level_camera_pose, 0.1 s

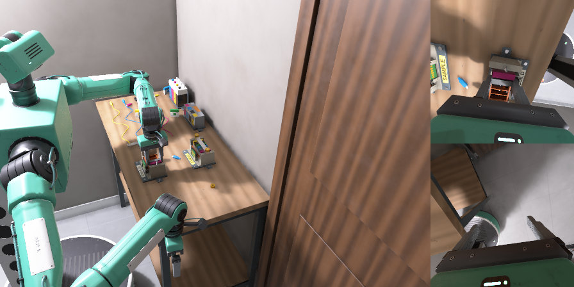R -102 929 715, 0 100 0, 26 0 -97, 110. L -221 899 1166, 1 100 0, -91 1 -42, 45. Base. Camera 961, 2 57 82, 100 -3 0
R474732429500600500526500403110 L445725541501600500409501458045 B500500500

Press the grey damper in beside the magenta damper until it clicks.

L444725541501600500409501458058
